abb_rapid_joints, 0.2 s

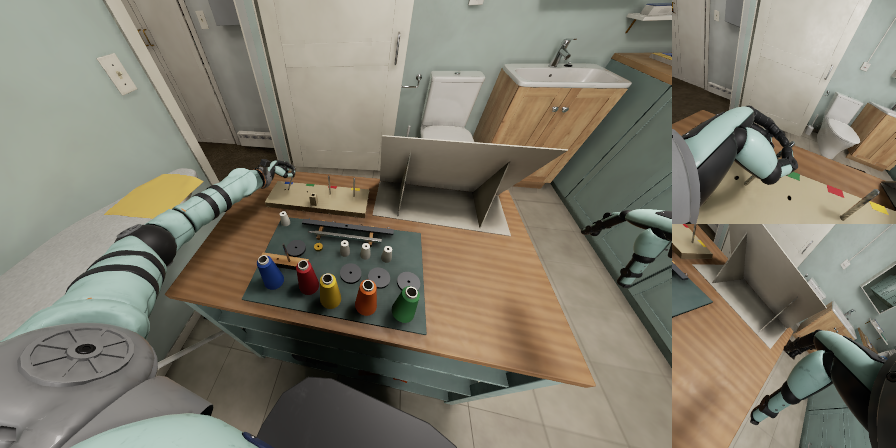R joints 101 95 -92 123 -121 60 -146, 488 -291 233, 0 0 -100, 99 15 0, 81, tips 13 -10 103, 18 89 104, 3 90 105. L joints 44 58 -36 59 112 -15 37, 696 419 108, 58 -69 -43, -76 -64 1, 0, tips 15 -31 90, 16 -45 92, 5 -38 54. Torso joints 235. Base. Camera 142 31 558, 61 27 -74, 36 -93 -5
T_ROB_R: MoveAbsJ [101.5,95.1,-91.5,123.0,-120.6,60.3,-146.4], vmax, fine, tool0;
T_ROB_R: g_MoveTo 80.6;
T_ROB_R: Set_thumb [12.7,-10.4,103.3];
T_ROB_R: Set_index [17.8,89.0,104.3];
T_ROB_R: Set_middle [3.4,89.6,105.3];
T_ROB_L: MoveAbsJ [44.2,58.3,-35.7,58.7,112.1,-15.1,36.7], vmax, fine, tool0;
T_ROB_L: g_MoveTo 0.0;
T_ROB_L: Set_thumb [14.5,-31.2,90.1];
T_ROB_L: Set_index [16.2,-44.7,91.6];
T_ROB_L: Set_middle [5.4,-37.9,54.2];
Set_torso [235.0];
Set_base [0.0,0.0,0.0];

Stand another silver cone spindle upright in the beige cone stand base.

T_ROB_R: Set_thumb [12.6,-10.3,103.3];
T_ROB_L: MoveAbsJ [39.3,52.8,-22.2,56.6,118.3,-17.1,25.5], vmax, fine, tool0;
T_ROB_L: g_MoveTo 0.5;
T_ROB_L: Set_thumb [15.6,-34.2,89.2];
T_ROB_L: Set_index [16.8,-41.7,90.1];
T_ROB_L: Set_middle [5.4,-37.9,54.1];
Set_base [0.1,0.0,0.0];
